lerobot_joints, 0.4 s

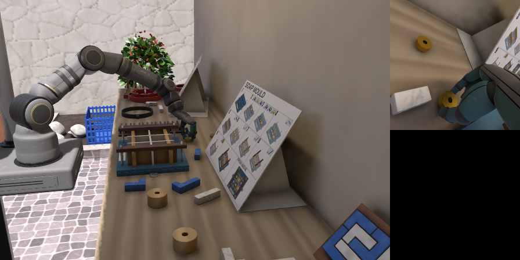R joints -43 52 -25 72 -21 52 91, 583 156 18, 0 0 -100, 64 -77 0, 15, tips 12 20 104, 13 59 105, 5 36 62. Torso joints 534. Base. Camera 367 -1142 490, 17 93 -32, 98 -18 0
{"j1.pos": -42.7, "j2.pos": 51.9, "j3.pos": -24.9, "j4.pos": 72.5, "j5.pos": -21.2, "j6.pos": 52.4, "j7.pos": 90.6, "grip.pos": 19, "thumb_x.pos": 12.4, "thumb_y.pos": 19.9, "thumb_z.pos": 104.4, "index_x.pos": 12.9, "index_y.pos": 58.6, "index_z.pos": 105.0, "middle_x.pos": 5.2, "middle_y.pos": 36.4, "middle_z.pos": 62.2, "t1.pos": 533.9, "forward.pos": 0.0, "left.pos": 0.0, "turn_left.pos": 0.0}

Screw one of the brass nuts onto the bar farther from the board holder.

{"j1.pos": -42.6, "j2.pos": 49.5, "j3.pos": -24.9, "j4.pos": 72.0, "j5.pos": -21.2, "j6.pos": 54.7, "j7.pos": 88.9, "grip.pos": 0, "thumb_x.pos": 14.7, "thumb_y.pos": 36.6, "thumb_z.pos": 100.1, "index_x.pos": 15.1, "index_y.pos": 42.6, "index_z.pos": 100.7, "middle_x.pos": 5.2, "middle_y.pos": 36.4, "middle_z.pos": 57.0, "t1.pos": 534.0, "forward.pos": 0.0, "left.pos": 0.2, "turn_left.pos": 0.0}
